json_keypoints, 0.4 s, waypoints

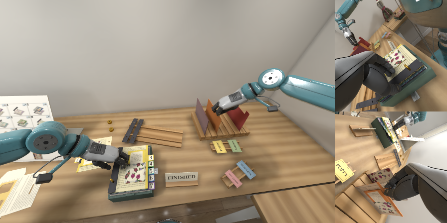R 522 -304 158, 34 -2 -94, -1 100 -2, 0, tips 15 41 124, 21 53 125, 4 54 125. L 356 158 102, 1 -3 -100, -1 100 -3, 35, tips 15 -22 124, 21 -71 126, 4 -72 126. Base. Head -7 44. Camera 156 -10 550, 72 -9 -69, -13 -99 0
{"right": {"points": [481.5, -301.2, 271.1, 522.5, -313.5, 158.6, 522.3, -293.5, 158.1], "thumb": [15.2, 41.4, 123.9], "index": [21.5, 52.9, 125.1], "middle": [4.0, 53.8, 124.7]}, "left": {"points": [354.7, 161.2, 221.5, 355.8, 184.8, 100.8, 356.2, 130.3, 102.4], "thumb": [14.9, -21.9, 124.5], "index": [21.2, -71.2, 125.8], "middle": [4.3, -71.6, 125.9]}, "base": [0.0, 0.0, 0.000], "head": [-0.126, 0.763]}

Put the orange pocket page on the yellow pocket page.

{"right": {"points": [481.4, -301.2, 271.7, 522.4, -313.7, 159.2, 522.2, -293.3, 158.7], "thumb": [16.2, 52.7, 119.8], "index": [20.5, 44.2, 121.6], "middle": [4.2, 50.6, 123.3]}, "left": {"points": [354.7, 161.2, 230.5, 355.8, 185.2, 109.7, 356.2, 130.0, 111.4], "thumb": [15.0, -21.8, 124.5], "index": [21.2, -71.1, 125.8], "middle": [4.4, -71.7, 125.9]}, "base": [0.1, 0.0, 0.000]}
